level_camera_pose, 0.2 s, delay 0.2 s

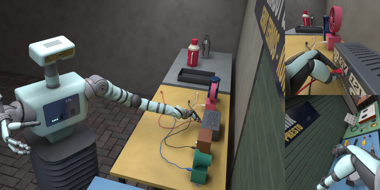R -339 503 630, 99 12 4, 1 27 -96, 81, tips 13 -10 103, 18 89 104, 3 90 105. L 393 990 1416, 74 65 -18, -24 0 -97, 3, tips 12 -26 104, 14 -46 106, 6 -38 53. Base. Camera 1033, 0 49 87, 100 -1 0
R415626407599512504501527404081t500500500i500500500m500500500 L598748604574565482476500403003t500500500i500500500m500500500 B500500500

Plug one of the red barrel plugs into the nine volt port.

L598747604574565482476500403004t500502500i500498500m500500501
